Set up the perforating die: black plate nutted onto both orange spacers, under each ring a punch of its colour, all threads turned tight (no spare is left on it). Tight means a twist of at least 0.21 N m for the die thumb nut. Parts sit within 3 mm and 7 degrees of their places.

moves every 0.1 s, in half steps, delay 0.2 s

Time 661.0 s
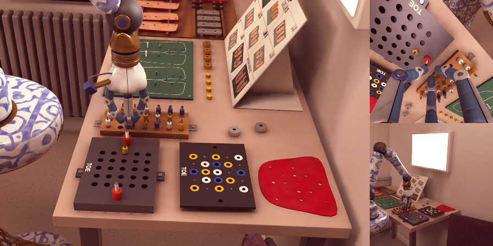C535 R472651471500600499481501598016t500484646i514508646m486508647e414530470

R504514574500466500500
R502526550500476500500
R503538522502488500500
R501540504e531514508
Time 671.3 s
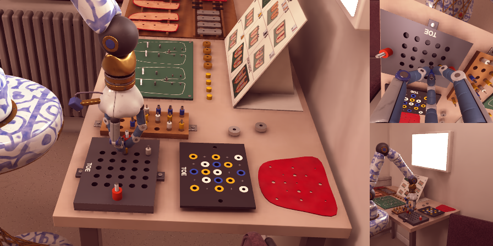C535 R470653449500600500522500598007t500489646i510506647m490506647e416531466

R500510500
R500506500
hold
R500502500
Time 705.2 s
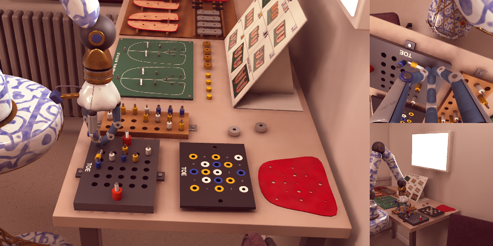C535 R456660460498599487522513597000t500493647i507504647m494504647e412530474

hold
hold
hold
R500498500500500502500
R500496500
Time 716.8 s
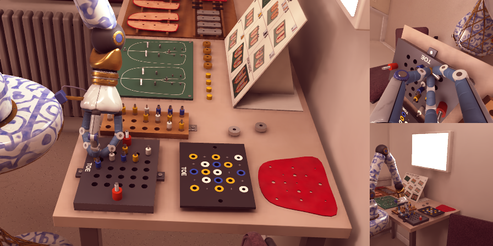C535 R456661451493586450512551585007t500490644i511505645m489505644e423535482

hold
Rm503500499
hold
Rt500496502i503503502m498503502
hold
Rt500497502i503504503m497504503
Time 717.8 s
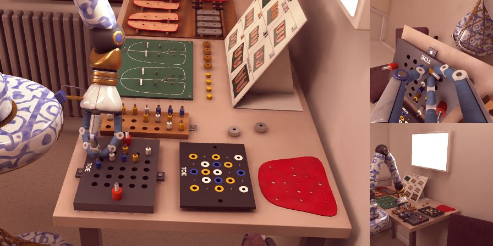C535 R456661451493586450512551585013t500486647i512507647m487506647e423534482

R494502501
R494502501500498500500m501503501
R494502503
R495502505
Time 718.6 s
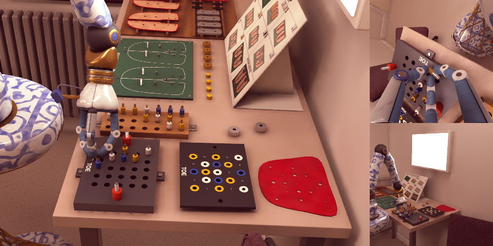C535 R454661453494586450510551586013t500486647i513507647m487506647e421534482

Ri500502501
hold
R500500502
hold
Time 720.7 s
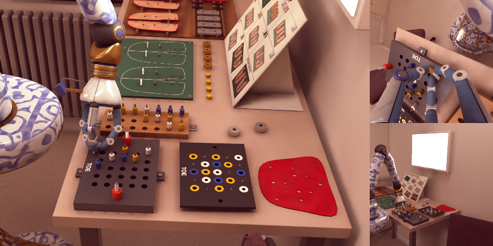C535 R454661458491586450516551585013t500486647i512508647m487507647e422535484

Ri500501500
Ri500501500m502501499
hold
hold
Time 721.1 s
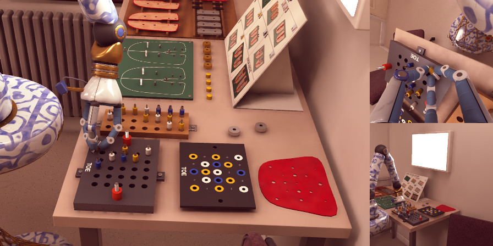C535 R454661459490586451517550585013t500486647i512508646m487507647e422535484

R500500500i500500501
hold
Rt500497500i503502501m498503500
Ri503503500
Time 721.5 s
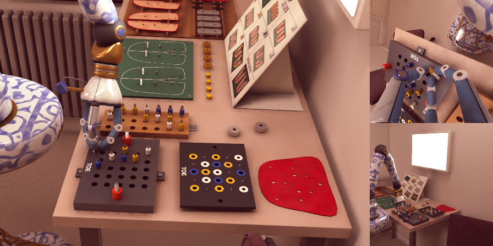C535 R454661459490586451517550585013t500486647i512507646m488507646e422535484

Ri504504500m497503500
hold
R500500500i503503501m497502501
Rm497502501
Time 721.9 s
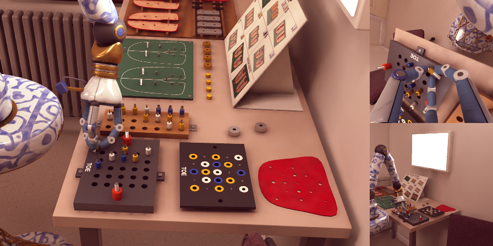C535 R454661459490586451517550585017t500483647i514508646m487509646e422535484

R500498500i503502501
hold
R500494500m499500501
R500490500
R500484498i499499500m501499500
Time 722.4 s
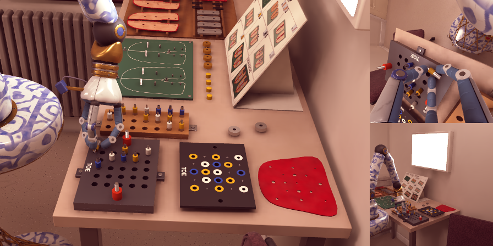C535 R454660459490586451517550585021t500483647i517510647m484510646e422535484

R499478496506502499500
R497476494514504498500i498498500
R497472492526504495500
R497470490533504492500m500499500
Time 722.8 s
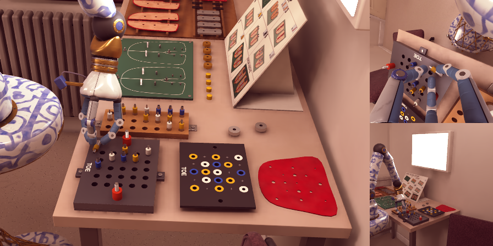C535 R454656459490588454518547586021t500483647i516510647m484510647e419533482

R494470487535504491500
R496474486537506491500
R496480488535506491500
R497484490531504492500
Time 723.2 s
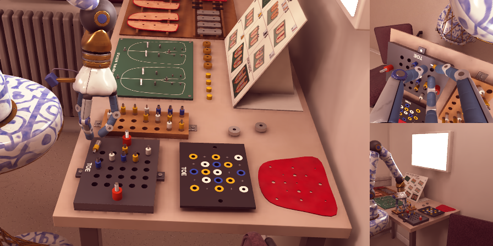C535 R453651457494597476523525594020t500483647i515509647m484509647e406528474

R497490492526502495500
R499496494518500496500
R501498496508500497500
hold
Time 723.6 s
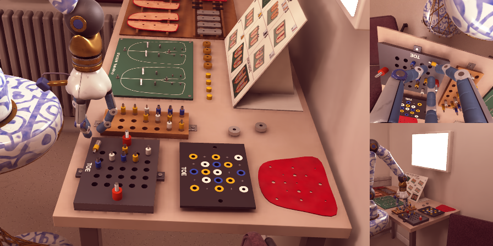C535 R453648456499600498527503596020t500483647i515509647m484509647e398527471

hold
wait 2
Rt500498500i501501500m499501500
R498500500502500500500t500487504i511507504m490506504
Rt500465506i530518506m470517506
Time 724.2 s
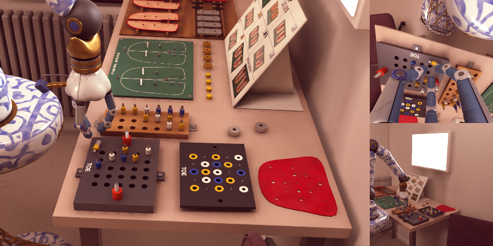C535 R453648456500600499527501596020t500483647i515509647m484509647e398527470

Rt500451503i546526502m455526502
Rt500449496i545526496m455526496
Rt500467494m469518494
Rt500483495i515509495
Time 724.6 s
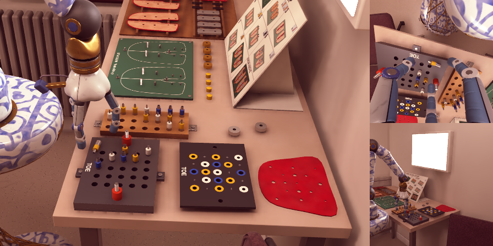C535 R453648456500600500527500596097t500443653i549528653m452528653e398527470

hold
hold
hold
Rt500508500i497498500m503498500
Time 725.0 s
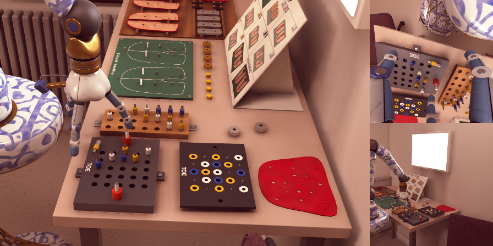C535 R453648456500600500527500596142t500418647i570541647m429541647e398527470

R500502500t500513500i492495500m508496500
Rt500512500i490494500m510495500
R502502500500498500500t500509499i491495499m508495499
Rt500506500i491495499m508495499
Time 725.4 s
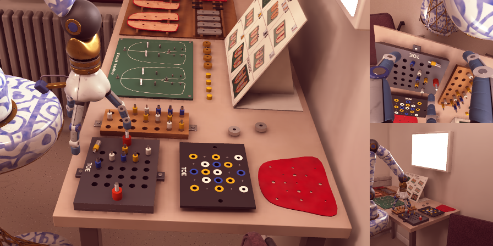C535 R453648456500600500527500596133t500427647i565537647m435538648e398527470

R500502500500496500500t500505500i491495500m508495500
R500502500t500504500i490494500m509495500
R500502500500496500500t500505500i489494500m510494500
Rt500507500i490494500m509495500
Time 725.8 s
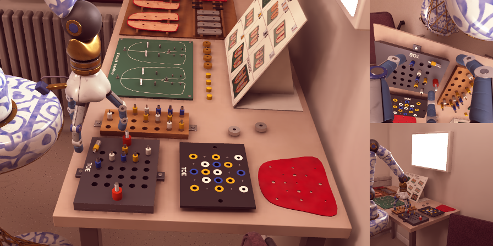C535 R453649456500600500525500597111t500436647i554531647m445532647e398527470

R500502500500496500500t500508500i490494500m510495500
R500504500500496500500t500508500i490494497m510494500
R502504500500496500500t500508500i490494493m510494496
R502504500500496500500t500508500i490494489m510494492
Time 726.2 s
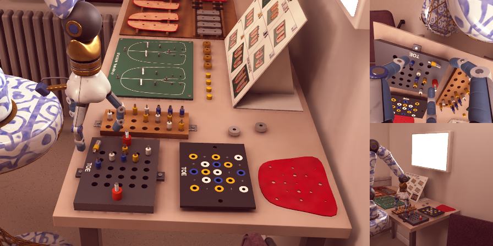C535 R453649456500600500522500598088t500444647i542524647m456526647e399527470

R500506500500494500500t500508500i489494489m510494488
R500506500500494500500t500511495i490494492m510494489
R500506500500496500500t500512490i490495496m510495493
R500506500500496500500t500512488i492495499m509495497
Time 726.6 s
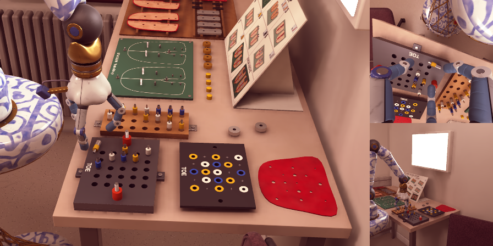C535 R453650456500600500519500598060t500453647i528516635m469518638e400527470

R500506500500496500500t500512490i495497499m506497499
R502504500500496500500t500509495i497498500m505497500
R502504500500496500500t500507498m503498500
R500506500500496500500t500505499
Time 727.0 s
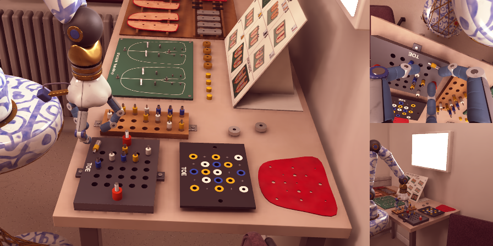C535 R453652456500600500516500599036t500469634i520511633m479512633e402527470

R500508500t500505500
R500508500500498500500t500504500
R500508500t500503500
R500508500500498500500
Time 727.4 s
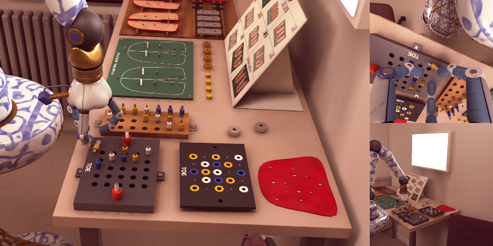C535 R453653456500600500513500599029t500476633i519511633m481511633e403527470

R500508500
R500508500
R500508500
R500508500
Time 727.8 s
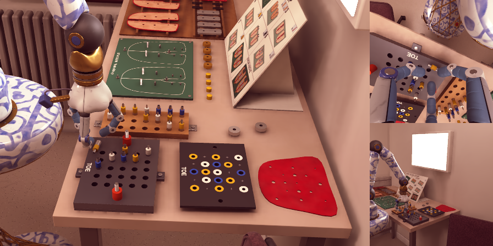C535 R453655456500600500512500599027t500478633i519511633m481511633e405528469

R500510500
R500510500
R500510500
R500510500
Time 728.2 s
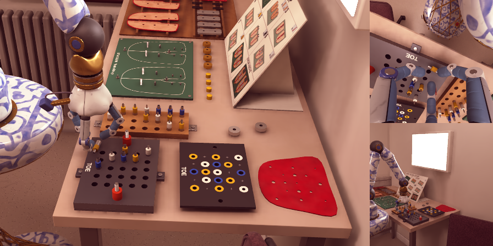C535 R453657456500600500512500599027t500478633i519511633m481511633e407528469

R500512500
R500512500
R500512500
R500510500
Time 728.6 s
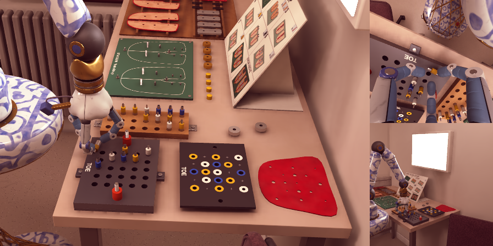C535 R454659456500600500512500599027t500478633i519511633m481511633e410529469

R500508500
R500508500
R500506500
R500504500
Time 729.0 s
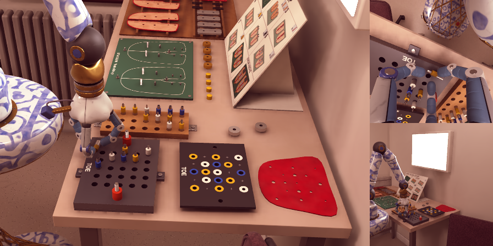C535 R454662456500600500512500599027t500478633i519511633m481511633e412530469

hold
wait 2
R500502500
R502506500500498500500
R502510500500496500500
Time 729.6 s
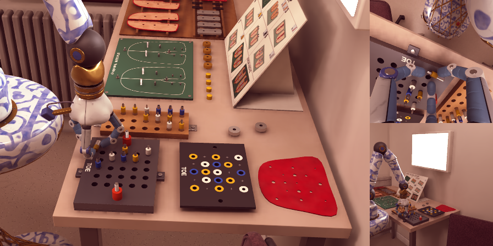C535 R454662456500600500512500599027t500478633i519511633m481511633e413530469

R502510500
R500508500
R500506500
R500506500
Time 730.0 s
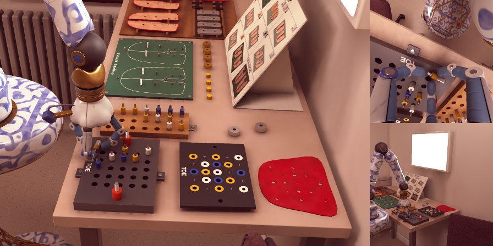C535 R454664456500600500510500599027t500478633i519511633m481511633e415531468

R500506500
R500506500
R500500500
hold
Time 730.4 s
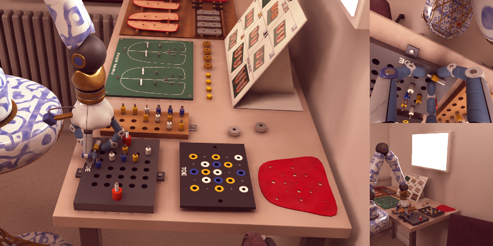C535 R454666456500600500510500599027t500478632i519511632m481511632e416531468

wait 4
Rt500504500i496498500m504498500
hold
Rt500504500i496498500m504498500
R500502498498500498500t500504500i496497500m504497500
Ri496497500m504497500
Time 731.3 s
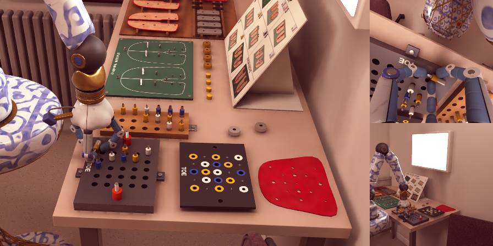C535 R454665456500600500510500599020t500482632i516509633m484509633e416531468

R500500500500500500500t500503500i496498500m504498500
R500502500t500499500i499500500m501500500
R500502500t500501499i498499498m502499498
hold
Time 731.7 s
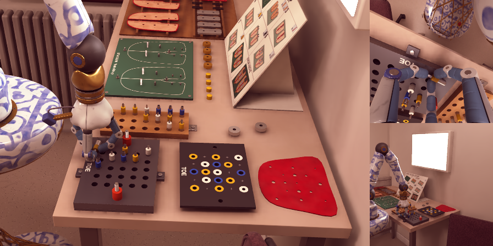C535 R454665456500600500510500599013t500485633i512507633m487507633e416531468

hold
hold
R500498500
R500496500
R500494500
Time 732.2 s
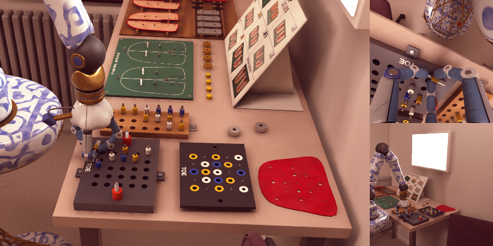C535 R454666456500600500510500599013t500485632i512507632m487507632e416531468

R500492500
R500492500
R500492500
Ri499499500
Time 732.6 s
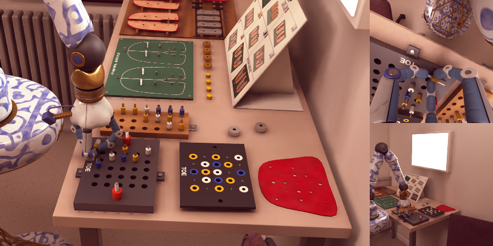C535 R454665456500600500510500599013t500485632i512507632m487507632e415531468

hold
hold
R500490500i498499499
R500480500
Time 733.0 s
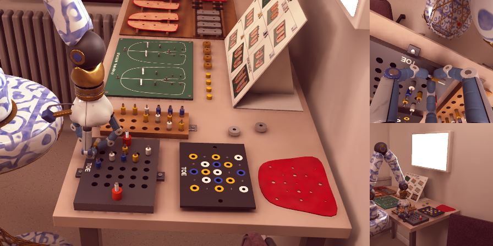C535 R454664456500600500510500599013t500485632i513506632m488507632e414531468

R500466500
R500458498
R501460492488502502500
R502468482476502503500
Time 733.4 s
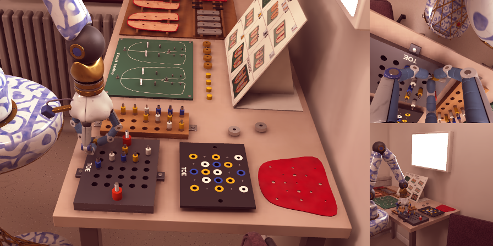C535 R454659456500600500510500599013t500485632i512506632m488506632e410529469

R504476469470502504500
R505482459466500504500
R504488455466500504500
R504492455466502504500i498500499
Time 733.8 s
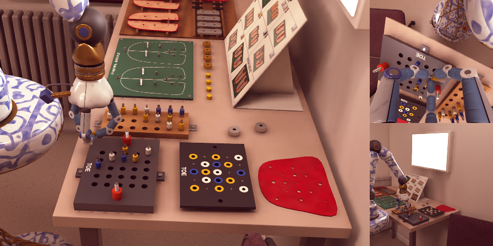C535 R454652452499599486511514598013t500485632i512506632m488506632e404528471

R504496455466502504500
R504498455466500504500
R504500455466500504500
R506502453466502504500
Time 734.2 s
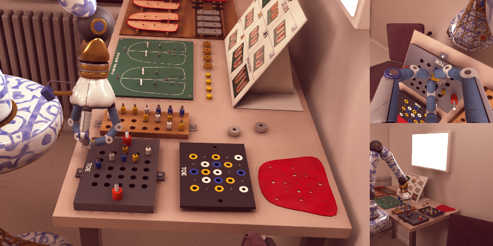C535 R455650441495593462511538592013t500485632i512506632m488506632e407528473

R504506453464502505500
R504508455466500504500
R503512463468500504500
R500518472472500504500
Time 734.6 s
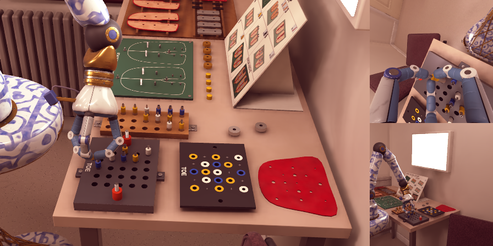C535 R456650430492580441511560580013t500485632i512506632m488506632e417532476

R500524484482500502500
R499526496
R498524500
R500518500
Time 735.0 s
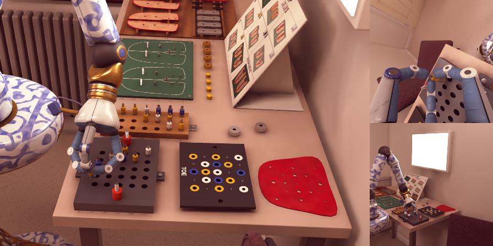C535 R457653424490568427509574567013t500485632i512506632m488506632e429538481

R500510500
R500506500
hold
hold
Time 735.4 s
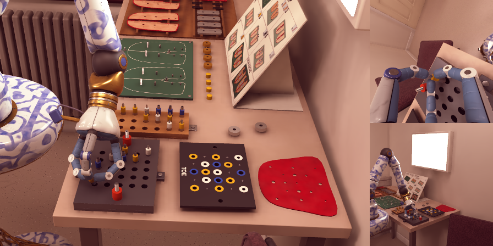C535 R457657424490567427509574566013t500485632i512506632m488506632e433540483

hold
R499500504
R499500508
R501502508
R501506504
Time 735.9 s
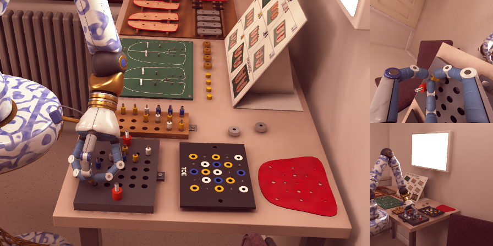C535 R456658424490567427509574567013t500485632i512506632m488506632e433541483

R500506500498500500500
R500504500496500501500
R501502504492500501500
R501502506490500501500
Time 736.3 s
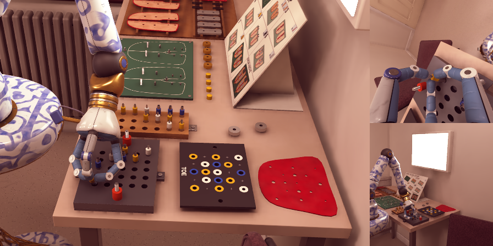C535 R457659425490567426509574566013t500485632i512506632m488506632e434541484

R501500506490500501500
R501500506490500501500
R501502506
R501502506496500501500
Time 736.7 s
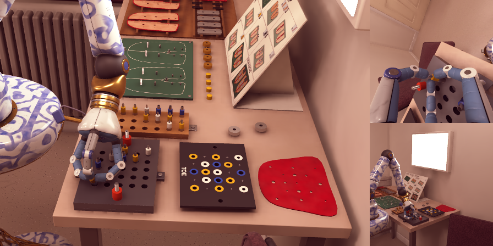C535 R457659426490562422508579561013t500485632i512506632m488506632e437544487

R501504506
R501506508
R501506508
R501508508
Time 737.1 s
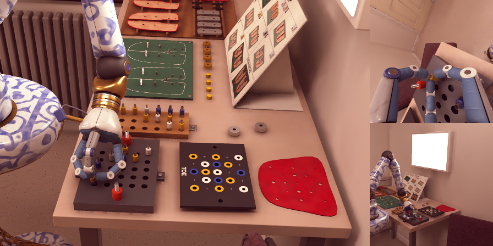C535 R457659427489559420508581558013t500484632i512506632m487506632e438546489

R501508506
R501508506
Rt500506497i499500500m502501500
hold
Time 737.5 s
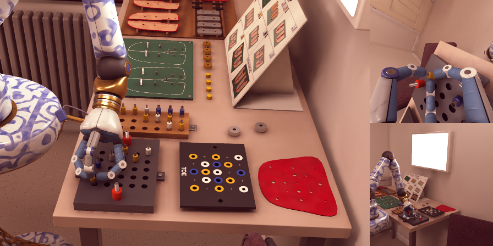C535 R457660428489559420508581558016t500480634i513506632m487506632e439546489

hold
R500504502
R500502500m501501500
R500500500
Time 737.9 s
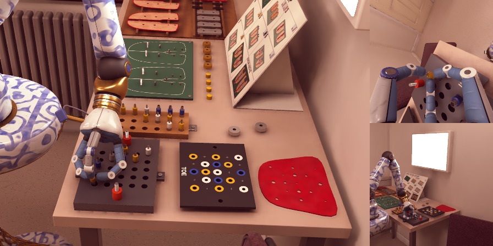C535 R457660428489559420508581558017t500479635i513506633m487505632e439546490

R500500500
R498500500
R500500500
hold
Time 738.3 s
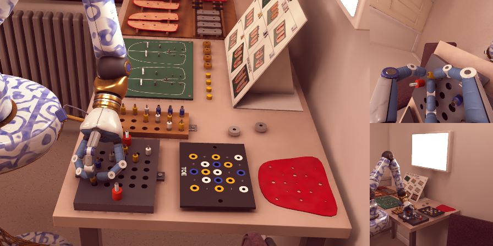C535 R457660428489559420508581558016t500480634i513506633m487507632e439546489

R500502500
Rm501498499
Rt500505497
hold
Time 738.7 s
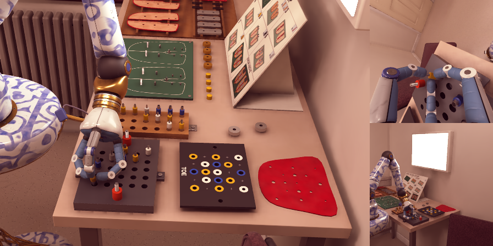C535 R457660428489559420508581558016t500481634i513506633m487507632e439546489

hold
R500500502
hold
R500500502
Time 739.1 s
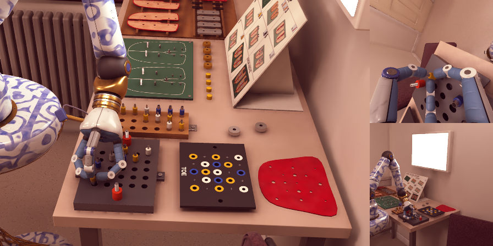C535 R457660428489559420508581558015t500482633i513506633m487506632e439546489

R500498502
hold
hold
R500500502
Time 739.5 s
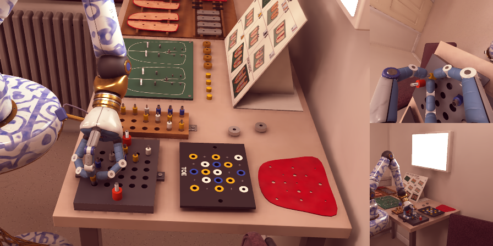C535 R457659428489559420508581558014t500483632i513506633m487505632e438545489

hold
hold
hold
R500500500
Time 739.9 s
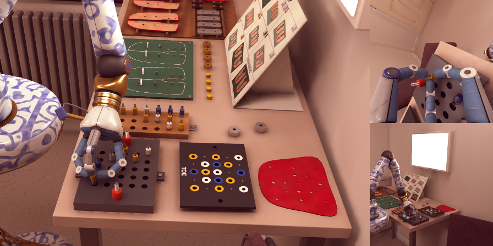C535 R457659428489559420508581558014t500483632i513506633m487505632e438545489

R500498500
R500496498
R498496498
Ri498499499m502500500
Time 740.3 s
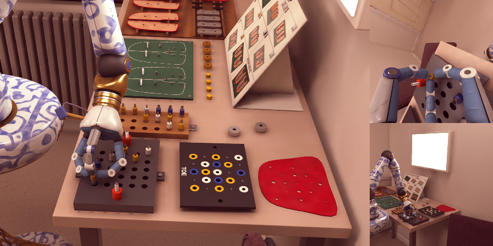C535 R457658428489559420508581558013t500484632i513506633m487505632e438545489

R500498498t500501500i498499498
Rm502500499
R499500496m503500498
Ri498500499
